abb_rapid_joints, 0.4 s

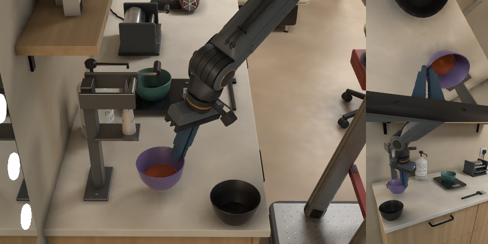R joints -38 36 86 -20 50 101, 642 376 968, 28 -11 -95, 76 63 15, 5. Torso joints 623. Camera 607 1444 1853, 2 -80 -59, -100 -1 -1
MoveAbsJ [-38.0,36.2,86.0,-19.6,50.3,101.2], vmax, fine, tool0;
g_MoveTo 5.4;
Set_torso [623.3];

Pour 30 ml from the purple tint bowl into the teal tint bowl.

MoveAbsJ [-37.9,35.6,86.5,-19.7,50.3,101.1], vmax, fine, tool0;
g_MoveTo 0.3;
